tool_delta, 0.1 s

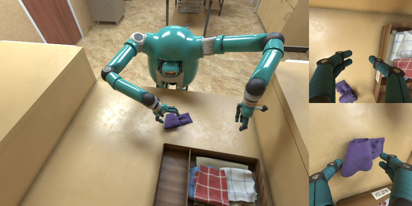R 53 820 565, 49 87 10, 85 -50 19, 92, tips 0 -55 145, 12 54 147, -12 54 147. L 403 716 441, 4 99 -14, -22 -13 -97, 39, tips 0 29 146, 12 -28 147, -12 -28 147. Base. Camera 878, -4 77 64, 100 5 0

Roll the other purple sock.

R500495508500500500501t500500500i500500500m500500500 L500500500500500500501t500500500i500500500m500501500 B500500500
